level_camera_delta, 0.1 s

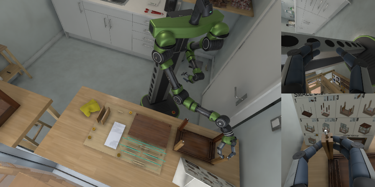R 627 1018 186, -26 50 -83, -95 1 31, 20, tips 0 -19 145, 12 18 145, -12 18 145. L 555 1227 1055, -48 50 72, 45 84 -28, 41, tips 0 30 146, 12 -29 146, -12 -29 147. Base. Camera 2038, 5 83 55, 100 -6 0

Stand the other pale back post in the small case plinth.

R500505501501500500485t500526488i500481493m500480492 L500500500500500500499t500500500i500500500m500500500 B500500500
